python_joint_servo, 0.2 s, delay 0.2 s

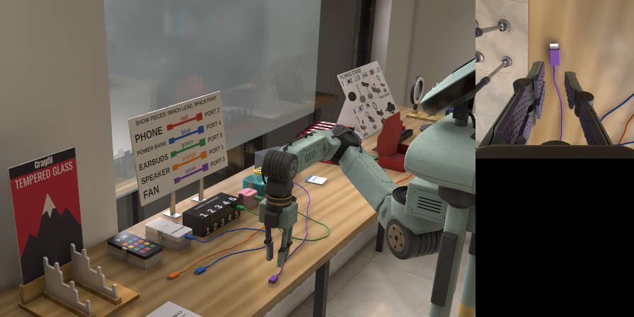R joints 33 109 -68 127 118 -96 2, 506 198 69, 1 -1 -100, 99 12 0, 25. Torso joints 568. Base. Camera -202 1342 830, 55 -76 -35, -80 -59 1
arm.servo_j([0.583, 1.898, -1.185, 2.209, 2.058, -1.675, 0.026])
arm.gripper.move(0.025)
torso.move(0.568)
base.move(0.000, 0.000, 0.000)

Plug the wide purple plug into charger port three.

arm.servo_j([0.581, 1.887, -1.197, 2.220, 2.043, -1.666, 0.026])
